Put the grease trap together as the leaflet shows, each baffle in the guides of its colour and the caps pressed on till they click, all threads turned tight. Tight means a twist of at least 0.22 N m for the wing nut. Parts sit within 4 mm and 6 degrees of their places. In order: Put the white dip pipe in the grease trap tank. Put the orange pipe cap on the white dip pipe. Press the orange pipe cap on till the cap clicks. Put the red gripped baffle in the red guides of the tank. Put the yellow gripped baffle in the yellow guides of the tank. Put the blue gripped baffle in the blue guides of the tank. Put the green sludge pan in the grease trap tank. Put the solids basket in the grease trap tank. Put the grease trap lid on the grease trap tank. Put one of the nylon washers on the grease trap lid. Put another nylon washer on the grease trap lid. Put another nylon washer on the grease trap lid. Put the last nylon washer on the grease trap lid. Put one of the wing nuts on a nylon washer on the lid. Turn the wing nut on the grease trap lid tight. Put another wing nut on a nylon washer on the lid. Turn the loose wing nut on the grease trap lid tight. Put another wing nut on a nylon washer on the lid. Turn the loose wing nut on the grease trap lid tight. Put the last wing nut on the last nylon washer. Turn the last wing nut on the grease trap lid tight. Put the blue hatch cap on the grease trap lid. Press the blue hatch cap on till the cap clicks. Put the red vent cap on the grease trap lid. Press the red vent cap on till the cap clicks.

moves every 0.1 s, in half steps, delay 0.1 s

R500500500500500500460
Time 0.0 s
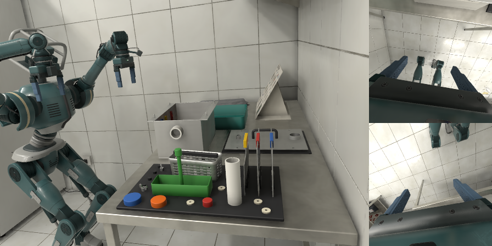C516 R363539532500600501536499593110e292499509 L427543593500600500464500407110e393501659

R500500500500500500460 L497500512500498500500
R500500500500500500460 L494500533500494500500
R500500500500500500461 L489500562500488500500
L484500585500482500500
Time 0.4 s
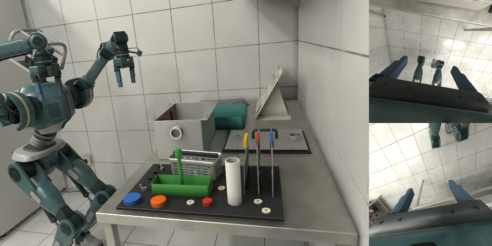C516 R363539532500600501537499593084e292499509 L426543597500600500467500406110e393500662

L480500599500480500500e480488601
L478500603500480502500e474492600
L478500601500480502500
L480500601500478502500
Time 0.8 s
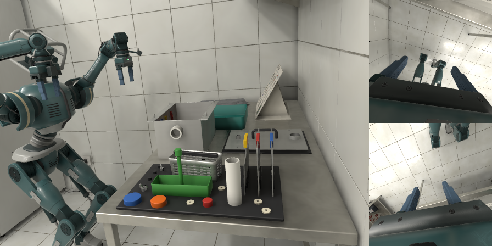C516 R363539532500600501537499593058e292499509 L422543618500600500480500402110e389498682

L480500601500480500500e485528596
L480500601500480500500
L480502601502480502500e484546588
L480500601502480502500e484552583
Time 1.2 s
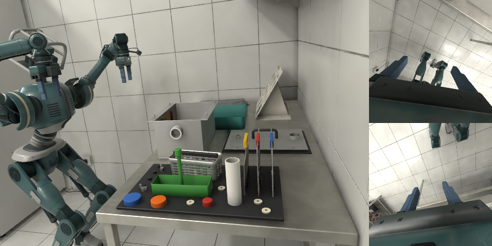C516 R363539532500600501536499593058e292499509 L418543639501600499495499400110e385503703

L480500601502480500500e477552579
L480500601500480500500e477558575
L482500587500482502500e483558560
L486500568502486502500
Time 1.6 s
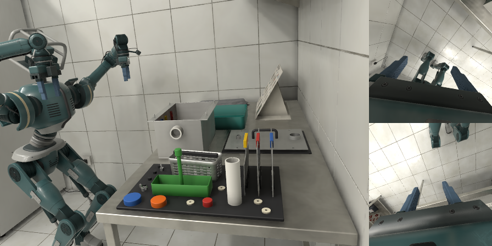C516 R362539532500600501536499593058e292499509 L414543660501600499510499401110e380514720

L493500541502492500500
L496500517
hold
hold
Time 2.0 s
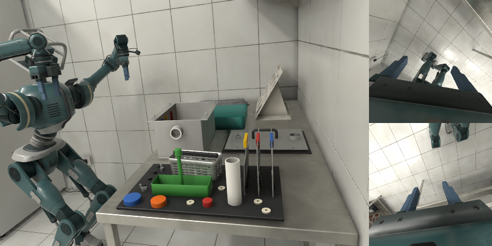C516 R363539532500600501537499593058e292499509 L413543667501600500515500401110e378521726

hold
hold
R500498496500502498500
R499494490502506496500
R500492482503512494500
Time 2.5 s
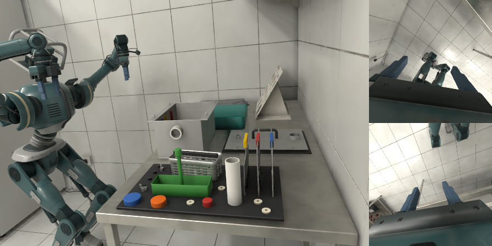C516 R363539531501600501537499593058e292499509 L413543667500600500515500401110e378521726

R499490476505516491500e477506497
R498486468507520489500e471508495
R495482460509524487500e467514492
R492482453510528485500e463520490
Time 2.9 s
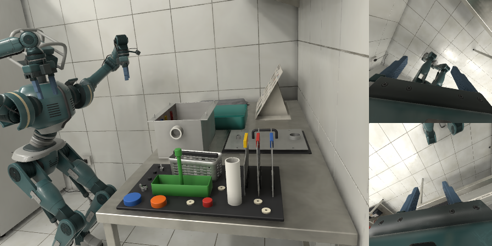C516 R362536524509599505550491586058e286501507 L413543667501600500515500401110e378521726

R492482447512530482500e458524489
R489480441514534482500e456528487
R486482435516536480500e454532485
R484486431518538480500e452540484
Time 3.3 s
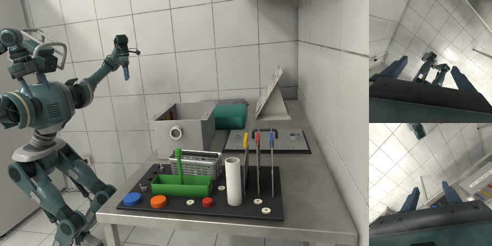C516 R360533514522597510565478573058e279505505 L413543667500600500515500401110e378521726

R483488425521542477500e454546483
R483492422526542479500e458552483
R482500420528542479500e461558480
R484508419532542478500e465564478
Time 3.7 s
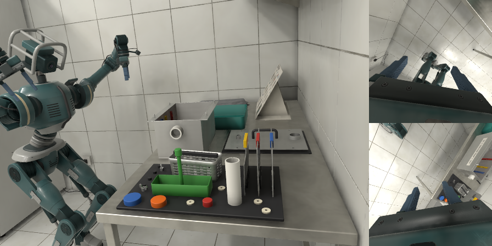C516 R356531496543589518578454541058e267518501 L413543667500600500515500401110e378521726

R487514421534540478500e471570477
R493522422538538479500e481572476
R502530429538536483500
R512538434541532485500
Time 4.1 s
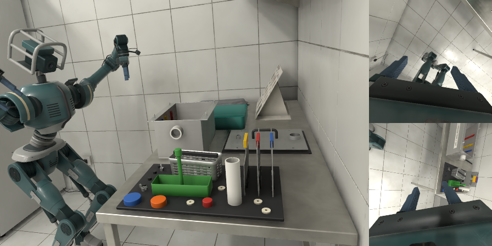C516 R354534482559577524577437509058e263529497 L413543667501600500515500401110e378521726

R525544441541530487500e515574474
R536548451543526489500e525578473
R550550462541522493500e539572471
R561550473540518497500e549556476
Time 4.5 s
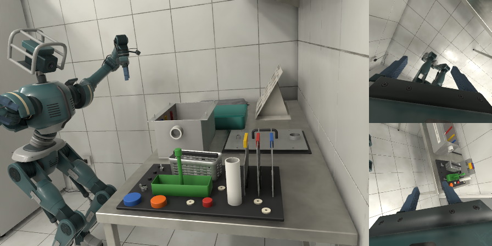C516 R361545469572561533569434470058e268548490 L413543667501600500515500401110e378521726

R571550485539516503500e558548477
R576548499535512510500e564536480 Le498498500
R582542510532510514500e570526482
R587538520528508519500e577512485 L500500502e500498498
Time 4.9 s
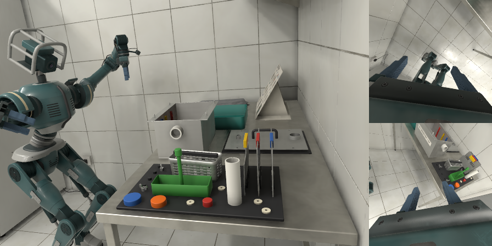C516 R376555468573555541568448448058e281556486 L413543667500600500515500401110e378521726

R586538530525506525500e579500488 Le502502500
R574530531517506528500e574488493 Le502502500
R569522534512506529500e570478498 Le500500500
R560518533506506532500e569468502 L500500500
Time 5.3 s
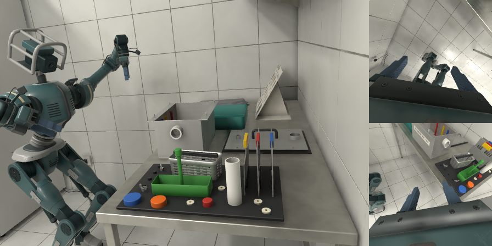C516 R392562475563562547574471439058e297555484 L413543667501600500515500401110e378521726

R552512530502508534500e563462507
R541510525498510534500e556458509
R530504519492512533500e548450512
R520500512488514534500e546448513
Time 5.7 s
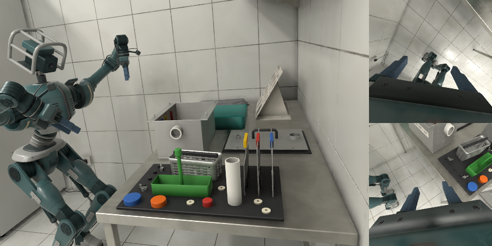C516 R401564480551574544575487435058e307549485 L413543667500600500515500401110e378521726

R513494505486516534500e540446517
R504490498486518532500e536448518
R495484491483522530500e526448519
R486482484483524528500e519448520
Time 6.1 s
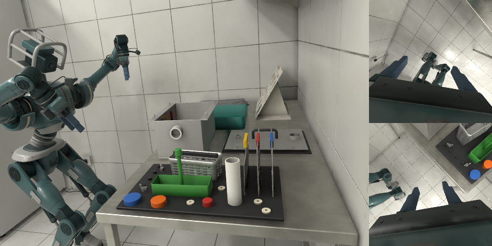C516 R403561480534590528567498426058e317535490 L413543667501600500515500401110e378521726

R479480478481524526500e513448521
R473480475483524526500e509454521
R469482474485524524500e506460517
R462484472488522522500e502468514
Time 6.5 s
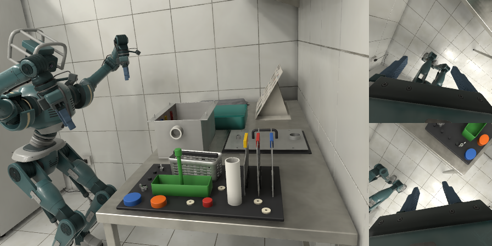C516 R398558476522597514555500416058e319527493 L413543667500600500515500401110e378521726

R460488471490522519500e497472512
R460490473490520519500e497478510
R463490478492518517500e497482508
R465492480494516515500e497484506
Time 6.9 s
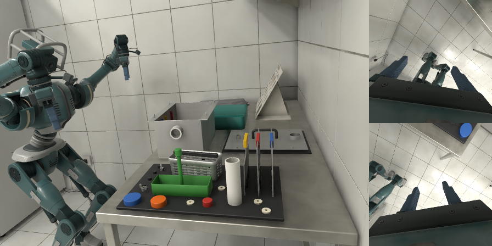C516 R389554470508600503540500408058e318520496 L413543667501600500515500401110e378521726

R470494483495514513500e497488506
R476494487497512510500e499490506
R483496492497508506500
R489496495498504504500
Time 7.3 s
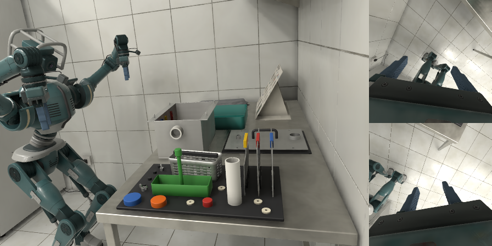C516 R384553467501600501532500405058e318519497 L413543667500600500515500401110e378521726

hold
hold
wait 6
B501499501
B502497503
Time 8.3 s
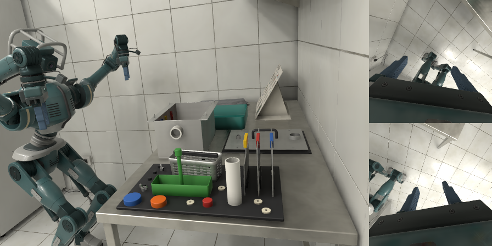C516 R383553467500600500532500405058e318518497 L413543667501600500515500401110e378521726

B505493505
B507490508
B510487511
B512484514
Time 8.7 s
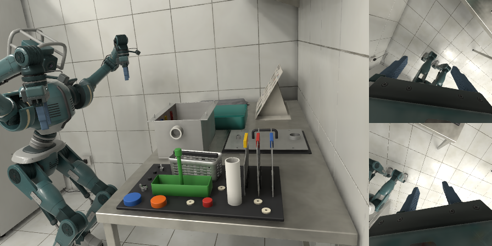C516 R386553465500600500533500406058e320518494 L413543666501600500517500401110e378521724

B514480516
B516478519
B518475521
B521473523
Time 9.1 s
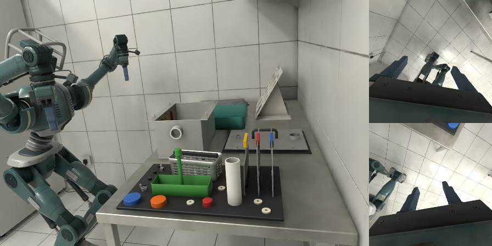C516 R396553459500600500537500407058e328518486 L413543661501600500521500402110e375521718

B522471525
B524469527
R500500500 B525467529
B527465530
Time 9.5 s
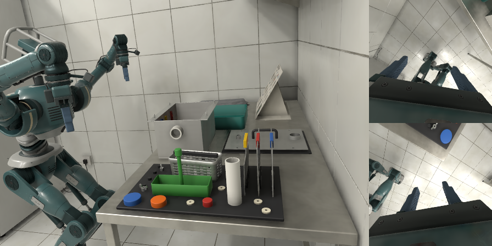C516 R414553451500600500545500411058e346518470 L414543654501600500529500404110e372521705

B528463531
B529462532
B529461533
B530461534
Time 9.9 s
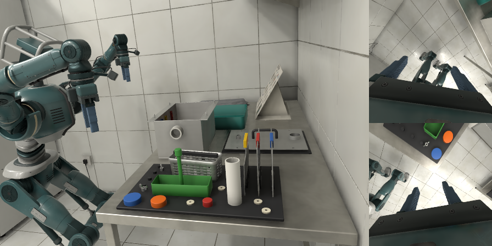C516 R434553443500600500553500415058e366518456 L417543645501600500538500407110e369521692

B531460535
B531460534
B530460534
B530460534
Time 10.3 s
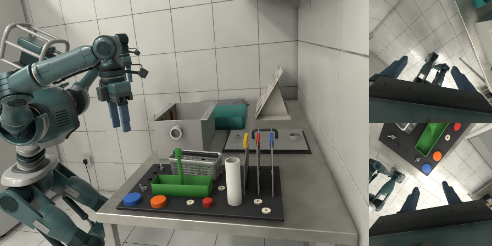C516 R458553437500600500561500421058e388518442 L420543636501600500547500412110e368521678

B530460534
B530461533
B529462533
B528464531
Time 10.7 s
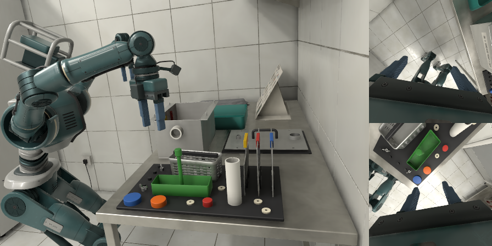C516 R481553432500600500568500427058e411518432 L424543627501600500555500417110e368521664

B527465530
B525467529
B523469527
B522471525
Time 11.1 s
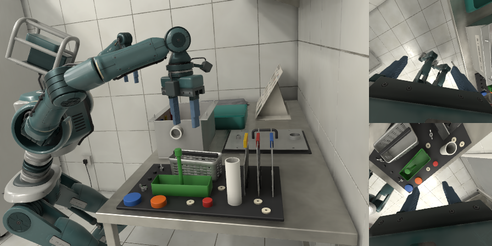C516 R500553431500600500574501432058e427518426 L428543621500600500561500421110e369521655

B521473523
B518475521
B516478518
B514481516
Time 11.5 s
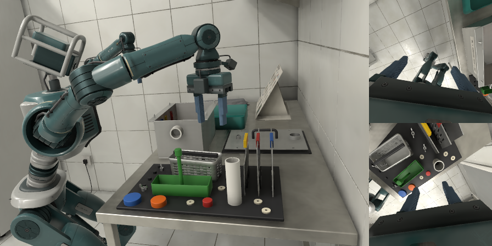C516 R516553431499600500578501438058e444518421 L432543615500600500567500425110e370521646

B512484513
B510487511
B507490508
B504493506
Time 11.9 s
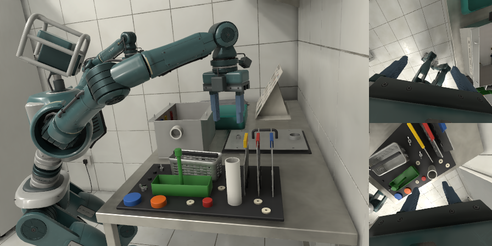C516 R526553431500600500581500441058e455518418 L434543612500600500570500428110e372521640

B502496503
hold
hold
hold
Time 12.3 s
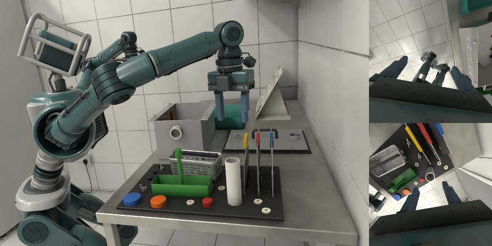C516 R529553431500600500581500442058e457518417 L434543611500600500570500429110e372521638

hold
R500504500
R498520498
R496536497
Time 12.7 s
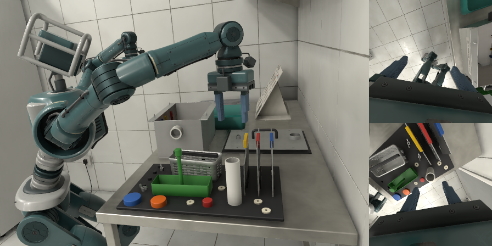C516 R528554431500600500581500442058e457518417 L434543611500600500570500429110e372521638

R496546497
R494548497
R494548497
R493548495500502500500
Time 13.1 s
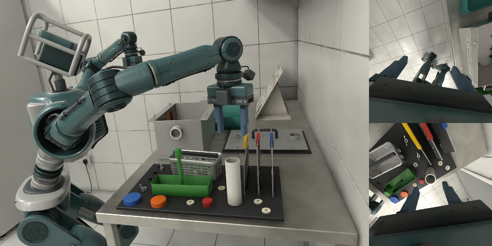C516 R527564431500600500581500442058e455523412 L434543611500600500570500429110e372521638

R496546497e500528480
R496544497
R498538496
R498530496
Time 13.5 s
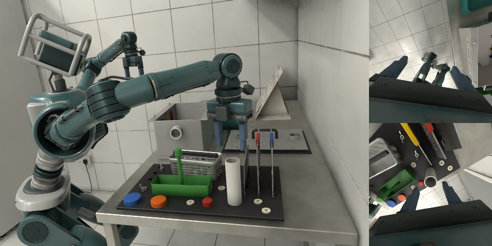C516 R526573430500600500581500441058e455527408 L434543611500600500570500429110e372521638

R498534500
R498542500
R500546500e503528490
R500546500
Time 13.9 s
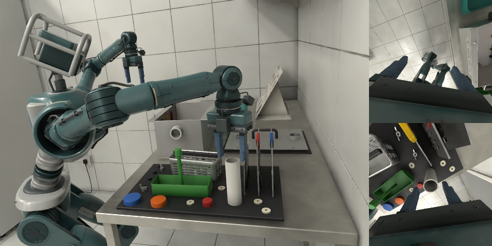C516 R526580430500600500581500441058e455530406 L434543611500600500570500429110e372521638

R500538500
R500526500
R500514500
hold
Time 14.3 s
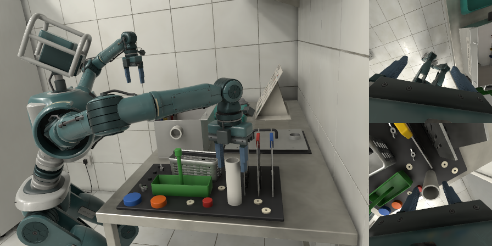C516 R526587430499600500581500441058e455534405 L434543611500600500570500429110e372521638

hold
R500498500500500500460
R500498500500500500460
R500500500500500500460
R500500500500500500460
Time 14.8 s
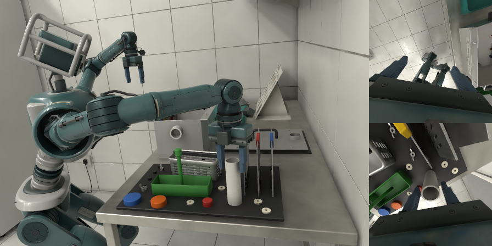C516 R526588429499600500581500441048e455534405 L434543611500600500570500429110e372521638

R500500500500500500460
hold
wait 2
R500478500500498500500
R500450500500496500500
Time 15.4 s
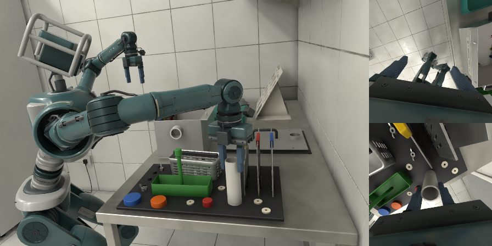C516 R526588429499600500581500441039e455534405 L434543611500600500570500429110e372521638

R500416502500492500500
R500396500500488500500
R500386500500488500500
R500384500498488500500
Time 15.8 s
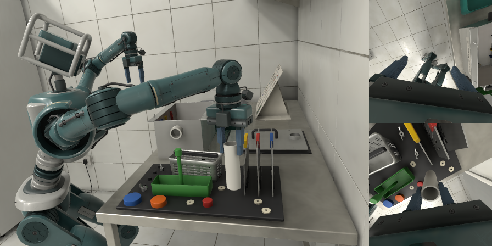C516 R526569429500600500584501446039e456528409 L434543611500600500570500429110e372521638

R500384502498488500500
R499388508500488500500e508448549
R490402533500488500500
R481422563498490500500
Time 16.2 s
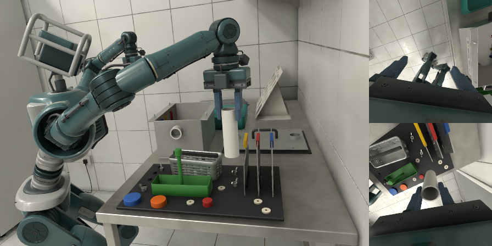C516 R526549430499600500588501453039e457520416 L434543611500600500570500429110e372521638

R474456588498488500500
R470482602500488500500
R467498609502488500500
R467500611502490500500
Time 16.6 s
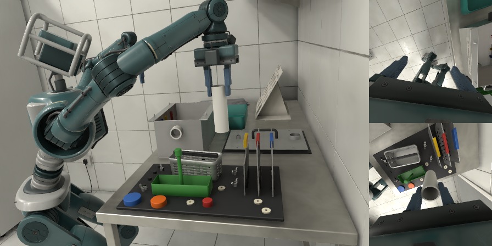C516 R520538450500600499592500462039e458513423 L434543611500600500570500429110e372521638

R467500611500488500500e506482532
R467500609500488502500e507480539
R467500611500488502500e507480545
R467502611500488500500e510484551
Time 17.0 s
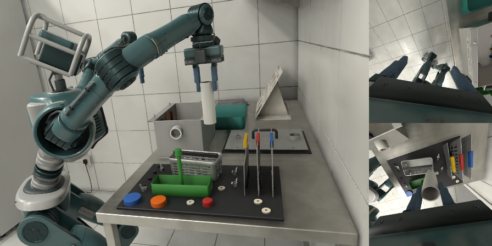C516 R513537473499600500595501469039e459510431 L434543611500600500570500429110e372521638

R469502608500488500500e511486555
R467500611502488500500e509486561
R467498611502490500500
R467498609500490500500
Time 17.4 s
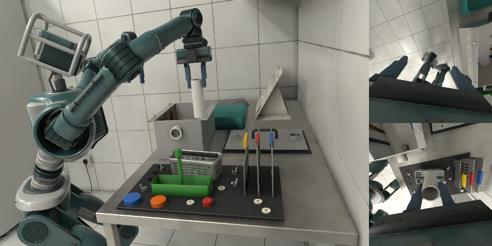C516 R508538493500600500597500477039e461507440 L434543611500600500570500429110e372521638

R469500610500488500500
R469504608500488500500
R468516605502488500500
R471536594502488500500e503506562
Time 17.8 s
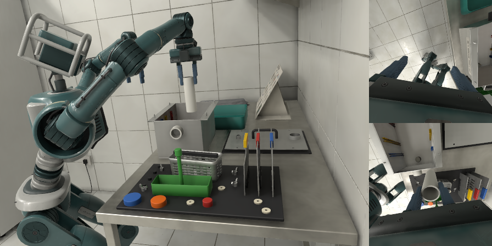C516 R501538516499600499599500485039e462506456 L434543611500600500570500429110e372521638

R482570565500488500500e510516533
R490596535500488500500e521526504
R497610510502488502500e526532483
R500610500502490502500e528536479
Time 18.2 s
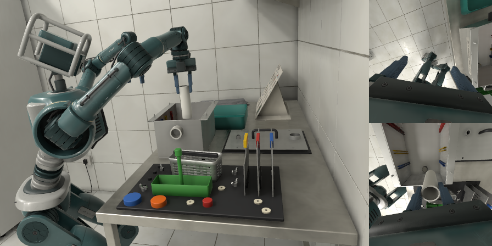C516 R497551531500600499600500494039e464509464 L434543611500600500570500429110e372521638

R500592498500492500500
R498566500500492500500
R500540500
R500522500500498500500
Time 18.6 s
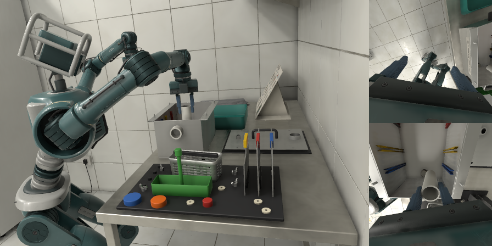C516 R496571531499600500600501501039e470516461 L434543611500600500570500429110e372521638

R500508500
hold
hold
hold
hold
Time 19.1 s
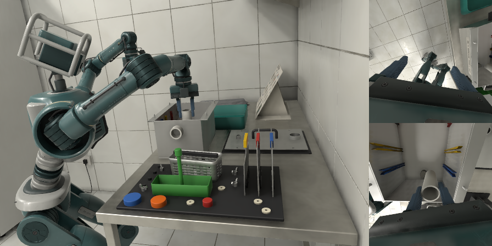C516 R497573531499600500600501501039e470517461 L434543611500600500570500429110e372521638

R488506499
R475514497
R469518496
R469518496
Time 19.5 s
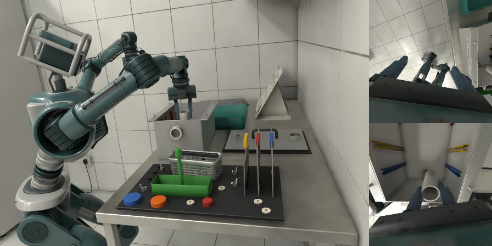C516 R493575531499600500600501501039e470516460 L434543611500600500570500429110e372521638

R476514499502500502500
R482510500
R490510499
R496514498
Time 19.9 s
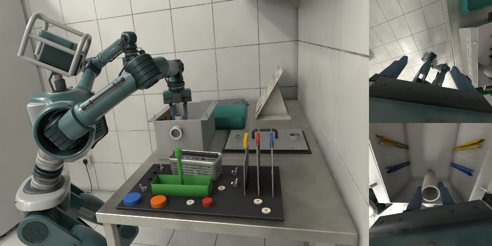C516 R489578530499600501600501501039e470517457 L434543611500600500570500429110e372521638

R500514500
R500512500
R500510500
R500512500
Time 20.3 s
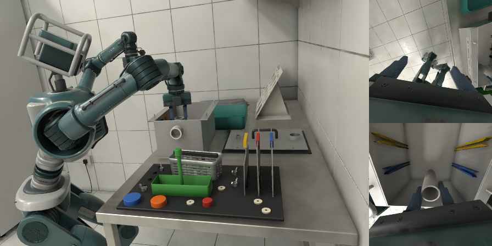C516 R489581530499600501600501501039e471518457 L434543611500600500570500429110e372521638

R500516500
R500524500
R500534500
R500540500
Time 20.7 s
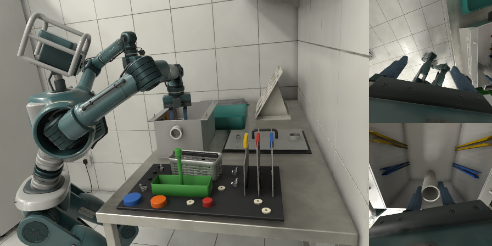C516 R488583530499600501600501501039e471519457 L434543611501600500570500429110e372521638

R500536498
hold
hold
hold
R500520498498500502510
